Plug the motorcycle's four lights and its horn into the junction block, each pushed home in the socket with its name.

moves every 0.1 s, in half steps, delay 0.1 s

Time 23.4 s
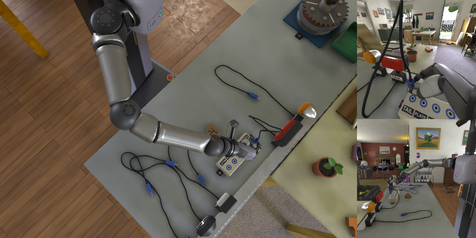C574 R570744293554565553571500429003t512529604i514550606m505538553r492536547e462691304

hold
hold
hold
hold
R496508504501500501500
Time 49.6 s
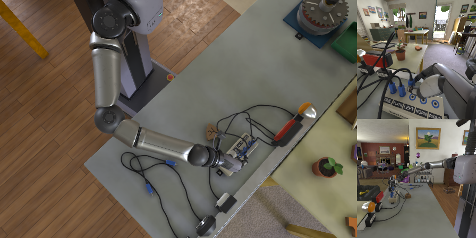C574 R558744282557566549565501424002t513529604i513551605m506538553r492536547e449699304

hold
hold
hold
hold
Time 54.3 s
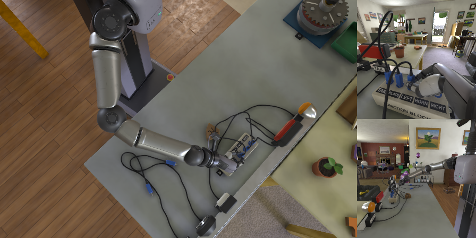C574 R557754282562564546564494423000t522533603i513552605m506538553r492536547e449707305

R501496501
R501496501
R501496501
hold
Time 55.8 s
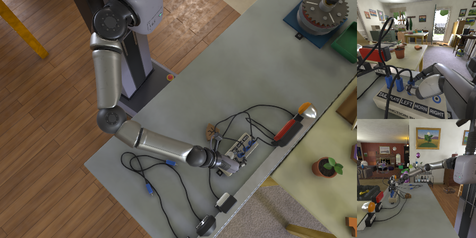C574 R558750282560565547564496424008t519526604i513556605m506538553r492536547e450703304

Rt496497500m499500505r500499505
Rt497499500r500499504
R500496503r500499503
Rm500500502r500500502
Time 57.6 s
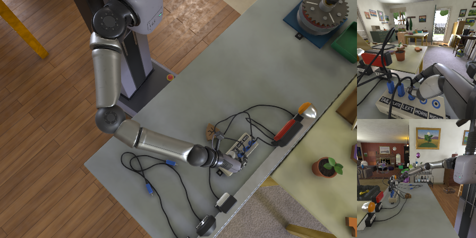C574 R558746282560565547564496424002t513528604i514547606m505537562r492534555e449700304

R500510506t499504500i500496499
R500516506t500501500
R500522506t500506498i501492497m500499499r500500499
R500528506499500501500t500511496i502487495m500500497r500500497
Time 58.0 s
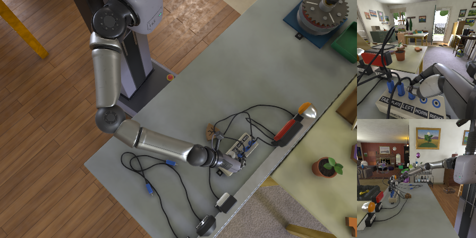C574 R558747282560565547564496423000t514529605i514545606m505537562r492534555e449701304

R501532504t499514495i503484494e504522504
R498538504i503486494m500500497
R500540503t499513495i503485494m500500497r500500498
R500544506r500500498
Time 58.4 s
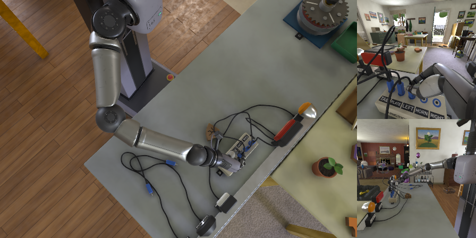C574 R558747282561564546564494423000t515529604i514543605m505537559r492534553e450703304

R501546507
Rm500500497r500500498
hold
Rr500500498
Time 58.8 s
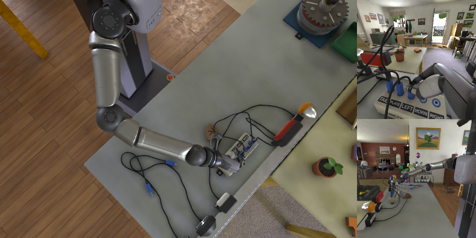C574 R558748281562563546563493423000t516529604i514543605m505537556r492534551e450704305

Rm500500498r500501498
hold
R500542508
R501534507
R501524504m500501499r500501499
R501514504
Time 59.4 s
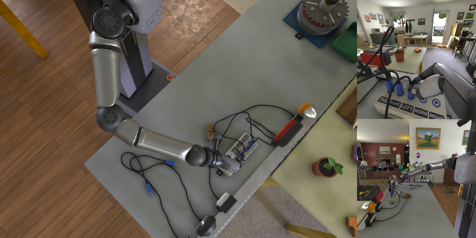C574 R558748281562564546564494423000t516529604i514543605m505537553r492535548e450703304

R501504501
R501500501
R501496501
hold
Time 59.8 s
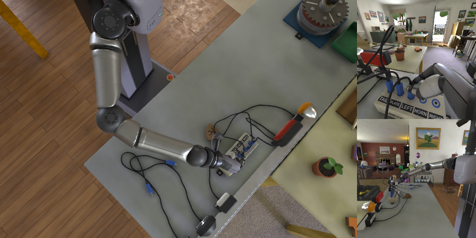C574 R558747281560565547564496423000t515528604i514542605m505538552r492536547e450702304

hold
hold
R501500501t500514496
Rt499508498i501494497m500499502r500500502
Rt498497500i499509500m500499505r500499504
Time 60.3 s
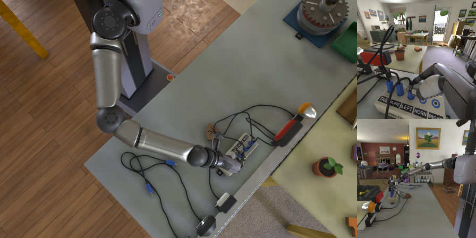C574 R559747281560565547564496424000t514528604i514542605m505538552r492536547e450701304

R497498500t498489500i498520501m500499509r500499504
R489480494t498488500i498520500r500499505
R479458487496496498500t498488500i499514500r500499505
R471432486482484495500t499494500m500500502
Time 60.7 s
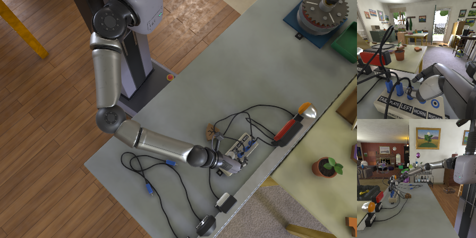C574 R558747281560565547564496424014t513520604i513557606m505537560r492535551e449701304

R468418489466470493500t500499500i500501500
R469416496451456491500
R469422499444450490500
R465436503440446488500
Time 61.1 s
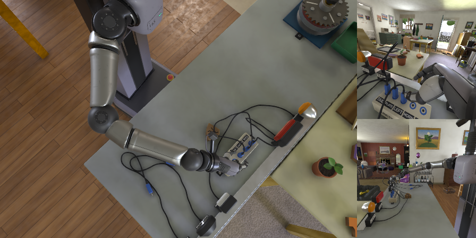C574 R553735278555571544574483434022t512515604i512563605m505537562r492534555e444699304

R457452504440446488500
R445472505438444490500
R435488504438444490500e462512509
R428504505438444490500
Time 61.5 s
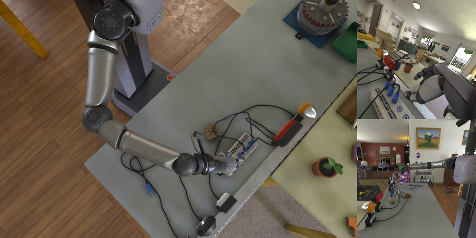C574 R546727278548581534587462469021t512516604i512563605m505537562r492534555e439699304

R422512505440446488500
R422516505440446488500
R419518505440444488500
R419520505438444490500
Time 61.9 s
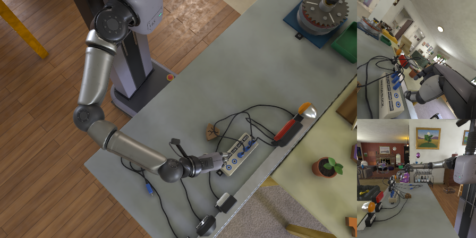C574 R534728278545587519587453512021t512516604i512563605m505537562r492534555e432700305

R415526503438444490500
R409536503438444490500
R402548504438444490500
R395560505440444488500
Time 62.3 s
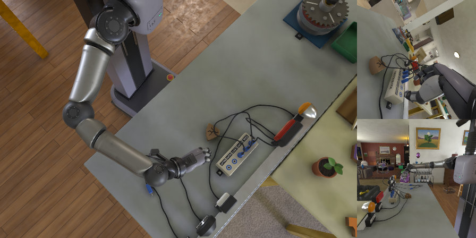C574 R520733278547588502574459553021t512516604i512563605m505537562r492534555e425698307

R391572504440446488500
R394582504440446488500
R404588503444450490500
R432588504454458492500
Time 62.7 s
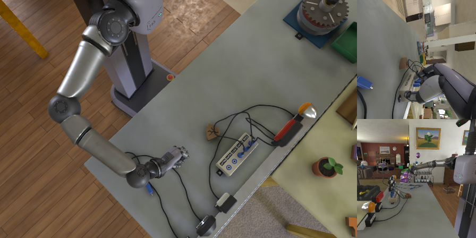C574 R502744278555583488551479584021t512516604i512563605m505537562r492534555e416693310

R463580502465470495500
R486558502479480498500
R496538501489490500500
R500518503494494500500
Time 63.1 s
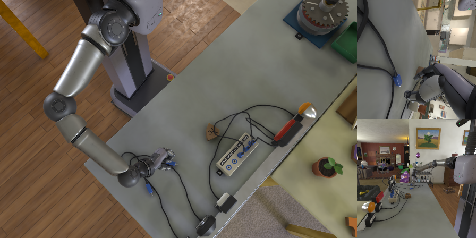C574 R494757278561577481532498595021t512516604i512563605m505537562r492534555e414693311

R501508501497498500500
hold
hold
hold
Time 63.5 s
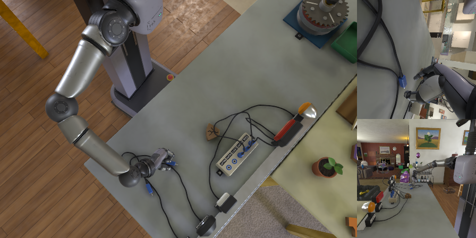C574 R494760278562576481530500595021t512516604i512563605m505537562r492534555e415694311

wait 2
R497510503500498500500t500505500i500495500
R493520504500496500500
R491528505500494500500t500505500i500494500
R493528504t500504500i500494500
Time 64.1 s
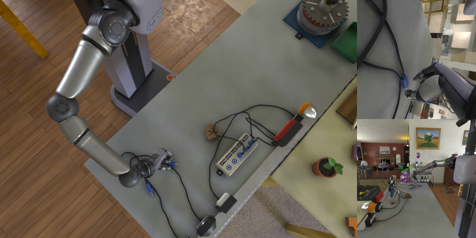C574 R493762278562576482529500596015t513520604i512559605m505537562r492534555e415695311

R497522503t500504500i500494500
R500516503t500504500i501494500
Rt500504500i501494500
Rt500504500i501494500
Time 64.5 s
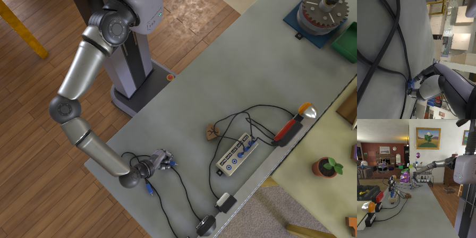C574 R492765278562576483527500596008t513524604i513552606m505537562r492534555e416696310

Rt500504500i500494500
R501500501t500505500i500499500
Rt501506499i501493498
Rt501513496i502486495m500500498r500500498
Rt502517494i503481493m500500497
